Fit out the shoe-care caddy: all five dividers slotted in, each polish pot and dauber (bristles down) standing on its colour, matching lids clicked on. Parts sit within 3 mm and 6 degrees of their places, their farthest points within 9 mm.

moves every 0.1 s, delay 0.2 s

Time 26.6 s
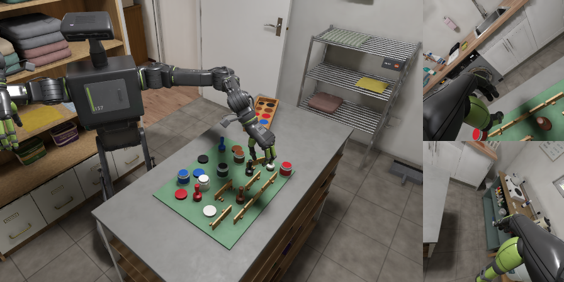C539 R353634424500600501534501406096t515488623i521606624m504606625r487607622l472604602e280623462 L544676439506600495424508565029t515475624i524432625m506431625r490460567l478461560e514641533

L503549501
L501544501
L501538501
L500528501499499500500
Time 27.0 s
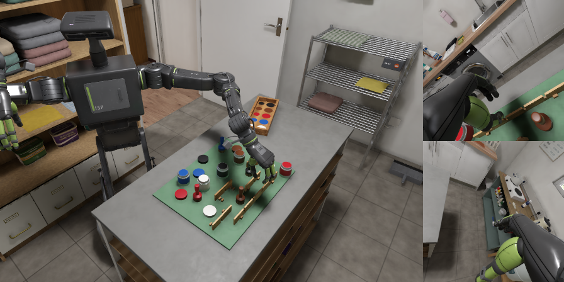C539 R353634424500600501534501406096t515488623i521606624m504606625r487607622l472604602e280623462 L547699439506600495423508564029t515475624i524432625m506431625r490460567l478461560e515648534

L499519501
L499511501
L499505501
hold
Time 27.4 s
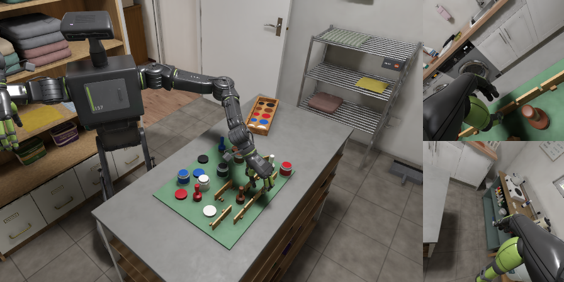C539 R353634424500600501534501406096t515488623i521606624m504606625r487607622l472604602e280623462 L547710439506600494423508563029t515475624i524432625m506431625r490460567l478461560e514653534

hold
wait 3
L499497501
hold
hold
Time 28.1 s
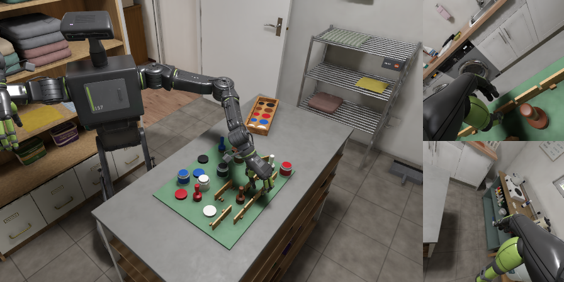C539 R353634424500600501534501406096t515488623i521606624m504606625r487607622l472604602e280623462 L547711439506600494423508563029t515475624i524432625m506431625r490460567l478461560e514654533

hold
L498507500500501500500t500496500i500503500m500504500
L497516499
L497517500t500496500i500504500m500504500
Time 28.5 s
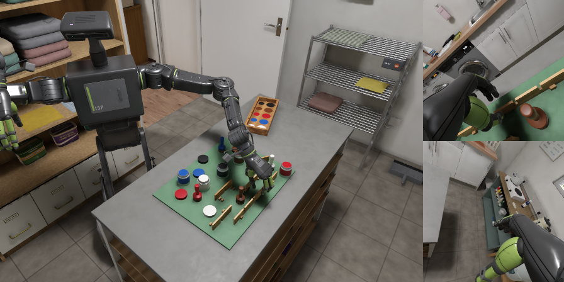C539 R353634424500600501534501406096t515488623i521606624m504606625r487607622l472604602e280623462 L547711439506600494423509563029t515475624i524432625m506431625r490460567l478461560e514653533

L498512501t500496500i500504500m501504500
L499505501m501504500
Lt500497500i500504500m500504500
Lt500497500i500504500m500504500
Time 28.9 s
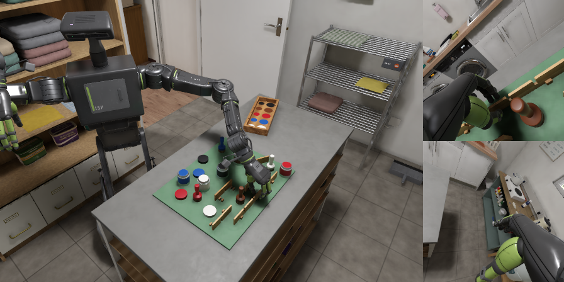C539 R353634423500600501534501406096t515488623i521606624m504606625r487607622l472604602e280623462 L546718439506600494423508564018t515470624i524437625m506437625r490460567l478461560e514656533

Lt500496500m500504500
Li500504500m500504500
Lt500496500i500504500m500504500
Lt500496500i500504500m500505500
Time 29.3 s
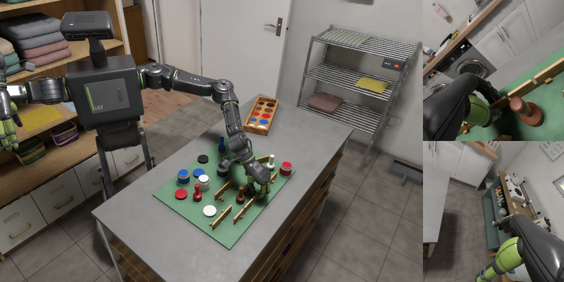C539 R353634424500600501534501406096t515488623i521606624m504606625r487607622l472604602e280623462 L546718439506600494423508564010t515466624i524441625m507442625r490460567l478461560e514656533

Li500504500m500505500
Lt500496500i500504500m500502500
Lt500501500i500505500m500499500
Lt500492498i499503499m499504498r500500499l500500499
